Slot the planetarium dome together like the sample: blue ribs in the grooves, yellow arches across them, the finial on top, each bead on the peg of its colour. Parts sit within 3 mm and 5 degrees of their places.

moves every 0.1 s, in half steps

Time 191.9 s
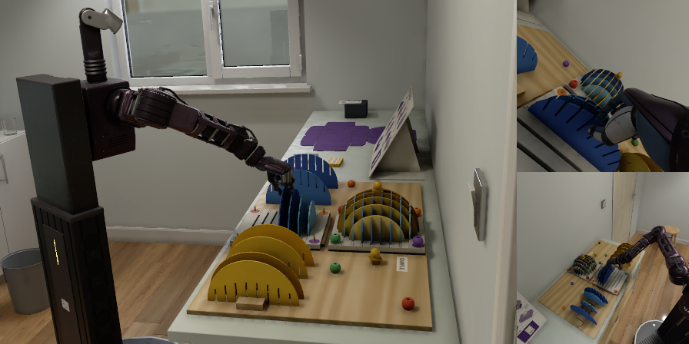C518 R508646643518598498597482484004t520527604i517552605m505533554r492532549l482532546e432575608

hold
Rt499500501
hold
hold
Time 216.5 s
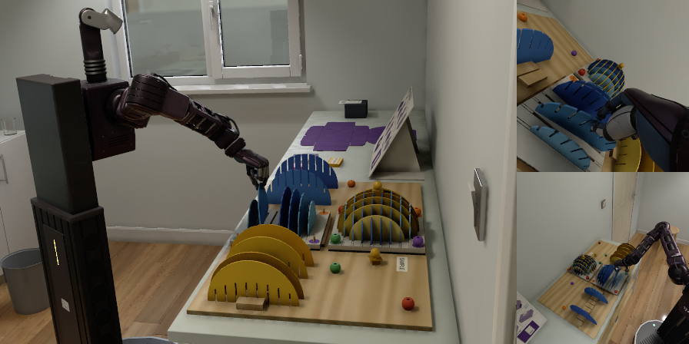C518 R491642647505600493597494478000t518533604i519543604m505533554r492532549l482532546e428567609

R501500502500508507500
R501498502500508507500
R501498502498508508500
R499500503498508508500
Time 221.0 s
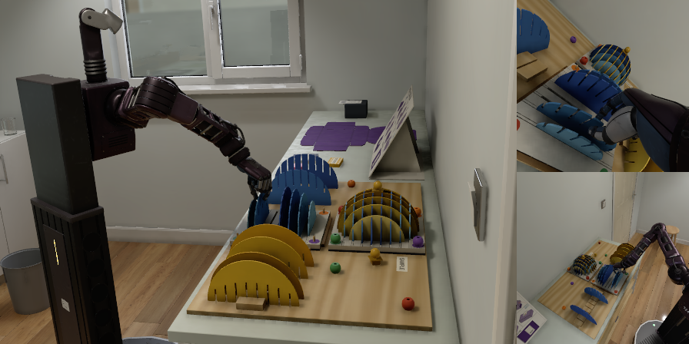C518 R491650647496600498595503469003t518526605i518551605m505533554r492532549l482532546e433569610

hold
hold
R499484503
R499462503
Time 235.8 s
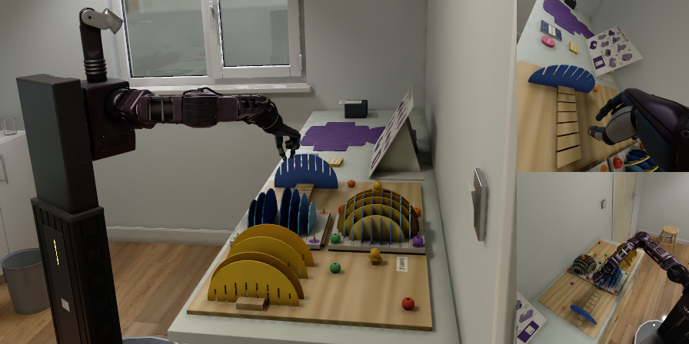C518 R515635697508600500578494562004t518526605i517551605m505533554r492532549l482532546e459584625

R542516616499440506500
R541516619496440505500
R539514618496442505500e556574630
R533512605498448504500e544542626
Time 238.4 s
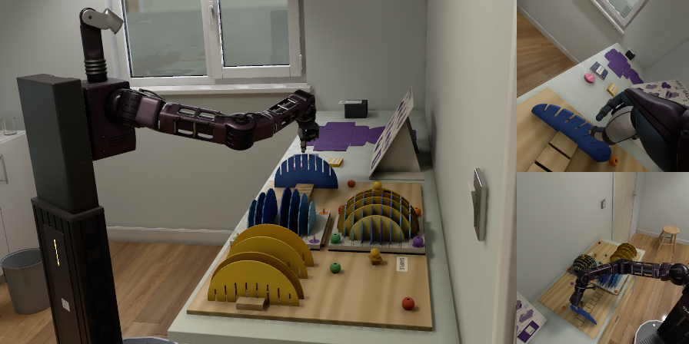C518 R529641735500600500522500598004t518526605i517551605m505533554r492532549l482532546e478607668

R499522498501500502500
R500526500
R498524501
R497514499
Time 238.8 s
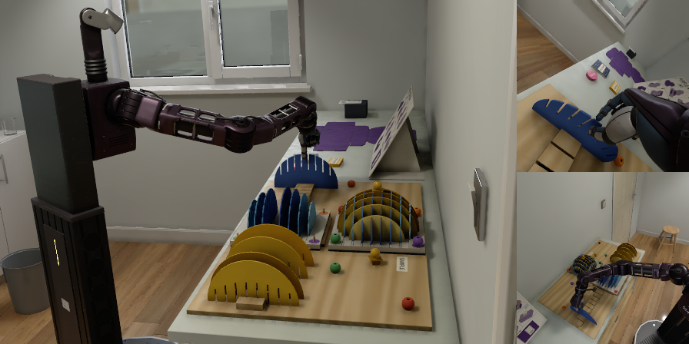C518 R530646735499600500522500598004t518526605i517551605m505533554r492532549l482532546e478609668

hold
hold
hold
Rt500508500i500492499
hold
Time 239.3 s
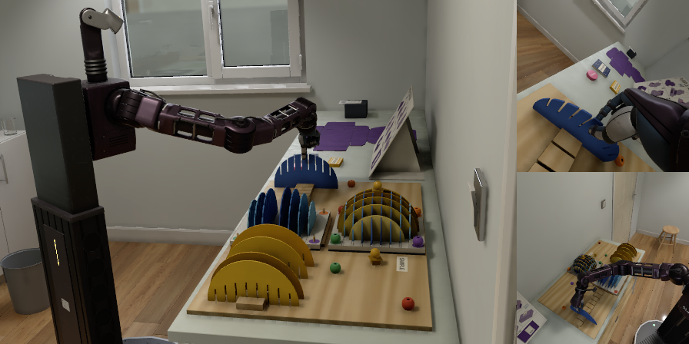C518 R530646735499600500522500598000t518530605i517548605m505533554r492532549l482532546e478609668

hold
hold
Rt499504498i500496499
Rt499505497i500495498
Rt499506496i500493497
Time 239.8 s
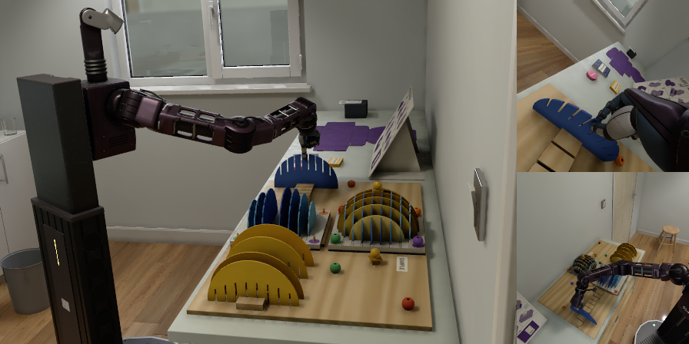C518 R530646735499600500522500598000t518533604i518545605m505533554r492532549l482532546e478609668

Rt500507496i499492497
Rt500508497i499492497
Rt500510497
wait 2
R497480502
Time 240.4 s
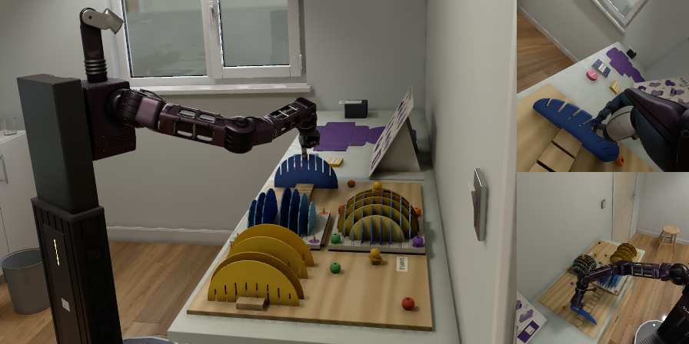C518 R530646735499600500522500598000t518533604i517544605m505533554r492532549l482532546e478609668

R497456499502500499500
R496424493505502497500
R492402481509508496500
R482408447508526497500
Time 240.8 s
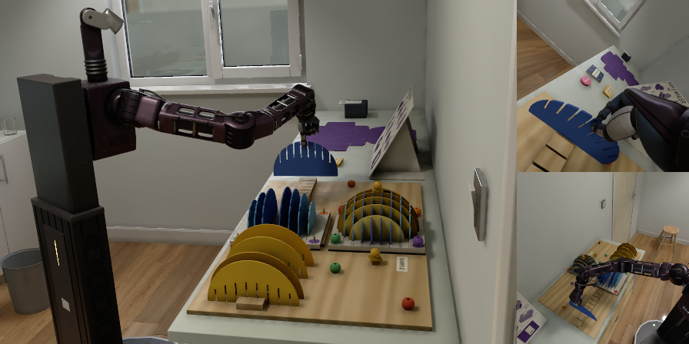C518 R529632734501600504524496597000t517533604i517544605m505533554r492532549l482532546e478605665

R472428409503544498500
R463450388502554499500
R461460382500558500500
R462462384498560501500
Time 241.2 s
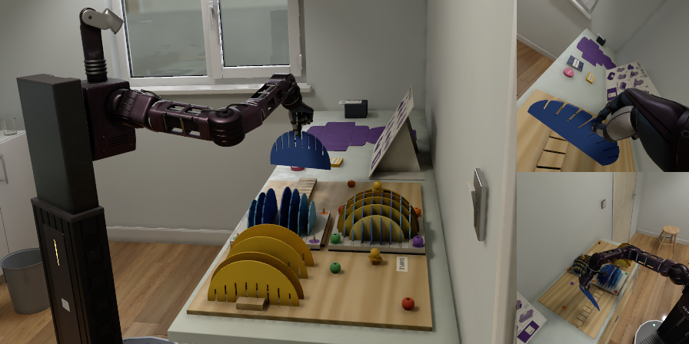C518 R523620712505600505558494581000t517533604i518544605m505533554r492532549l482532546e470595639

R462464384498560501500
R463464385497558499500e419414412
R463466385497558499500e415422429
R465466384498560501500e414432441
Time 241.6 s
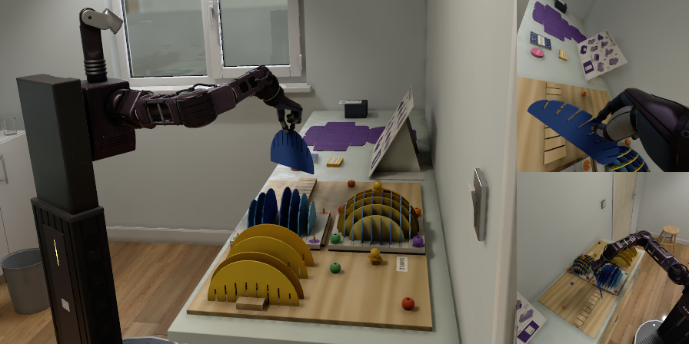C518 R515613687507600501587494549000t517533604i518544605m505533554r492532549l482532546e453577620

R465466384498560501500e413442451
R465464384498558501500e414452460
R465466384497558499500
R467480388497558499500
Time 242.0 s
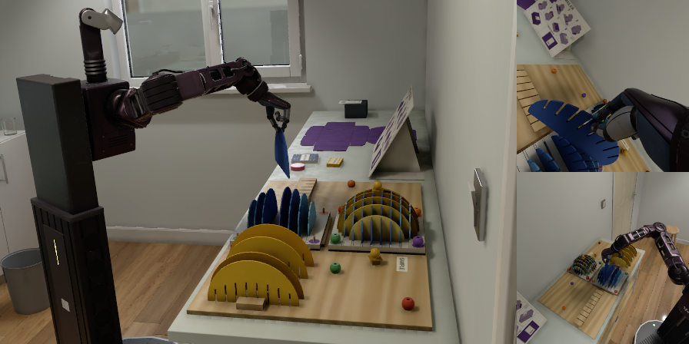C518 R507606661507600497599494508000t517533604i518544605m505533554r492532549l482532546e434566612

R469498394497556499500
R478532426498538501500
R489560464498520501500
R498558489
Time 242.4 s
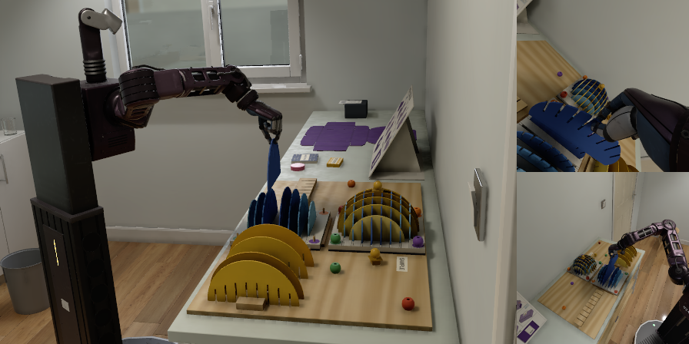C518 R502611645506600495598494479000t517533604i518544605m505533554r492532549l482532546e424563609

R500538500
R499518503
hold
hold
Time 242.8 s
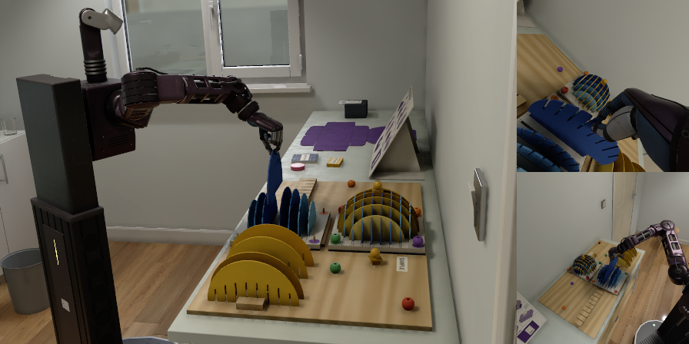C518 R502617644505600495597494479000t517533604i518544605m505533554r492532549l482532546e424564609

hold
hold
R501500504
R502500506
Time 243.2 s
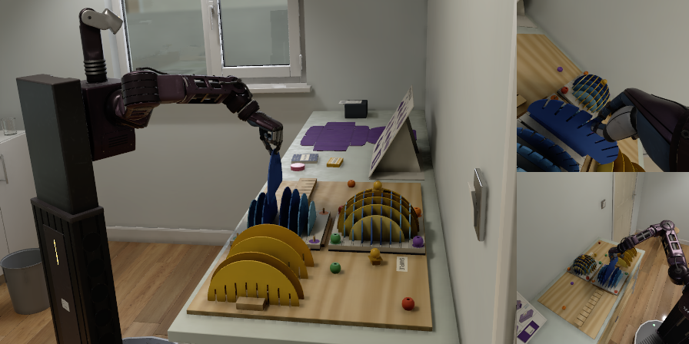C518 R502617644505600495598494479000t517533604i518544605m505533554r492532549l482532546e425564609

R502500506
hold
hold
R499514503
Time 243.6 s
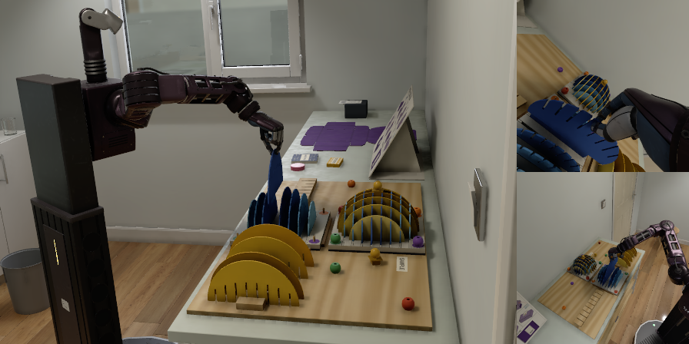C518 R502617645505600495598494479000t517533604i518544605m505533554r492532549l482532546e425564609

R499532503499502498500
R499548503
R499558503500502500500
R501562504
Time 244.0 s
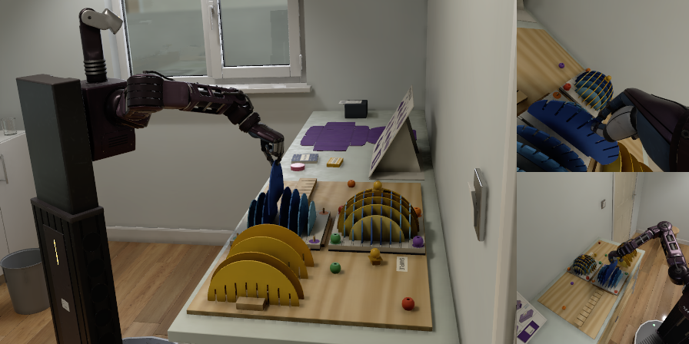C518 R503626645506600494597493478000t517533604i518544605m505533554r492532549l482532546e427567609

R501560504
R499548503
R498532501
R499514503
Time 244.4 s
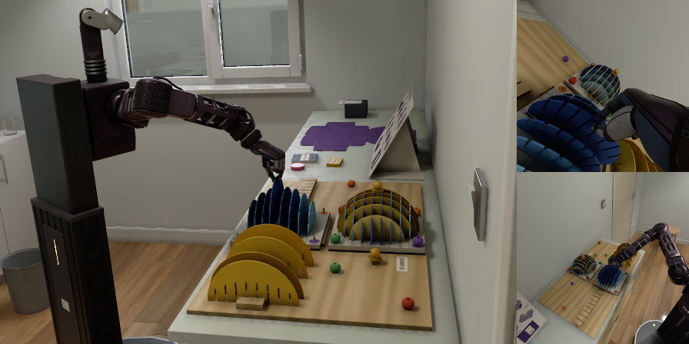C518 R503637645506600494597493477000t517533604i518544605m505533554r492532549l482532546e431570609

R498504504
hold
hold
hold
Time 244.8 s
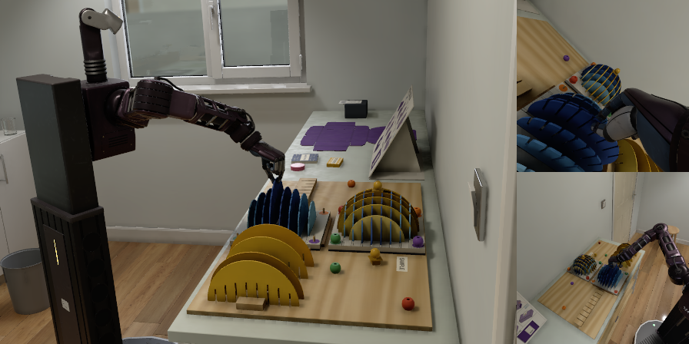C518 R502638645506600494597493477000t517533604i518544605m505533554r492532549l482532546e431570609

hold
hold
R499502503499502498500
R501506502
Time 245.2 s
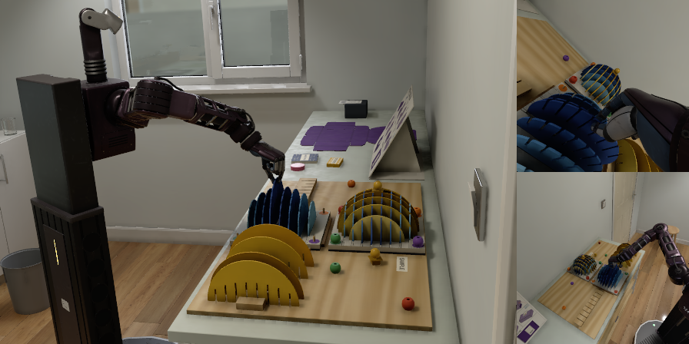C518 R503638645506600494597493477000t517533604i518544605m505533554r492532549l482532546e431570609

R499510503499500498500
R498510501498500497500
R498508501
R501506502
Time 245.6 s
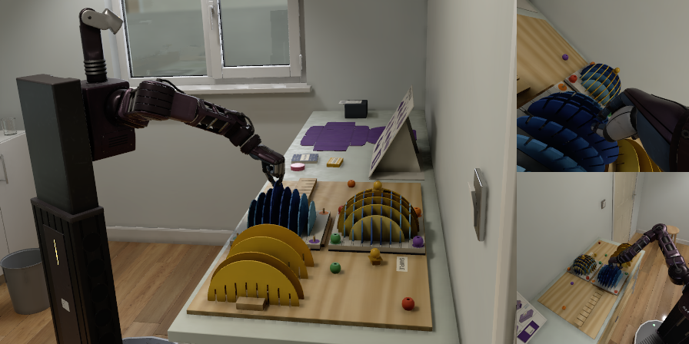C518 R503640645508599493597491477000t517533604i518544605m505533554r492532549l482532546e432571609

R499508503
R499510503
R499508503502500499500
R500504507504500495500
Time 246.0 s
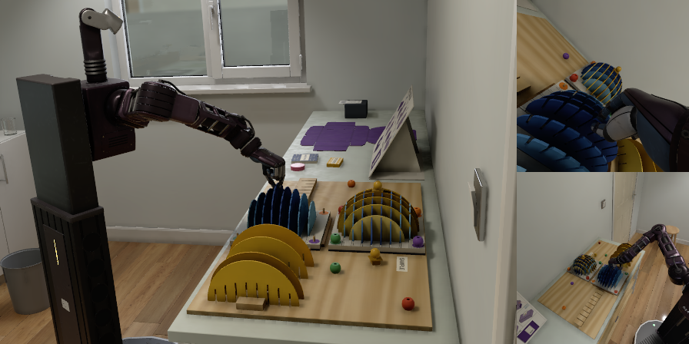C518 R503642645508599494597491477000t517533604i518544605m505533554r492532549l482532546e433572609

R499502506506500494500
R498506501506500494500
R498508497506500494500
R499498503498500501500
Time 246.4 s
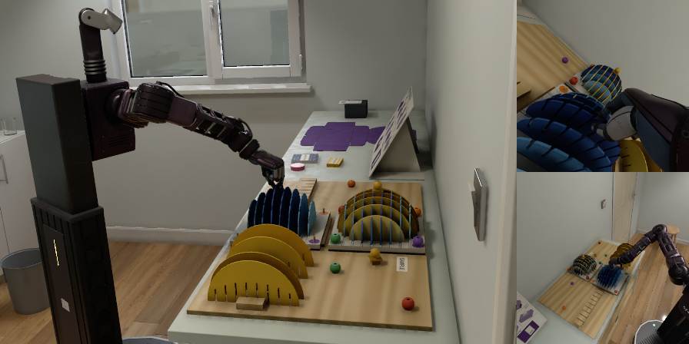C518 R503642645513599498596487476000t518533604i518544605m505533554r492532549l482532546e431572608

Rt504508497i500499499
Rt506508497
Rt507508497i500497498
Ri499493497
